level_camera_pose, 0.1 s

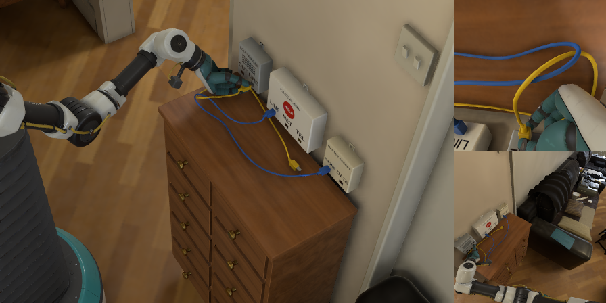R 76 1454 1336, 99 8 -13, -6 99 11, 0, tips 15 36 124, 16 57 125, 6 45 63, -10 43 56, -22 42 51. Base. Camera 1511, 2 79 61, 100 -2 0
R519863584599508487494599511000t500500500i500500500m500500500r500500500l500500500 B500500500

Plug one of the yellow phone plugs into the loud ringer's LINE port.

R520863585599509487493599510000t504532485i506470484
